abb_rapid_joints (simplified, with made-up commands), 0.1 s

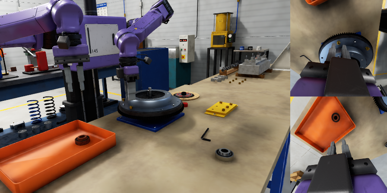R joints 66 82 124 122 -45 -124 -69, 411 -346 222, 0 0 -100, 49 87 0, 22. L joints 110 -6 65 87 -45 -78 -12, 405 -114 133, 0 0 -100, -89 46 0, 22. Torso joints 787. Base. Camera 983 -679 361, -64 72 -28, 76 65 -5
T_ROB_R: MoveAbsJ [65.8,82.3,123.6,121.8,-44.6,-123.7,-69.0], v10, fine, tool0;
T_ROB_R: g_MoveTo 22.4;
T_ROB_L: MoveAbsJ [109.8,-5.7,65.1,87.2,-44.9,-77.7,-11.9], v10, fine, tool0;
T_ROB_L: g_MoveTo 21.5;
Set_torso [787.3];
Set_base [0.0,0.0,0.0];

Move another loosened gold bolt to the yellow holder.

T_ROB_R: MoveAbsJ [65.8,82.3,123.7,121.8,-44.6,-123.6,-69.0], v10, fine, tool0;
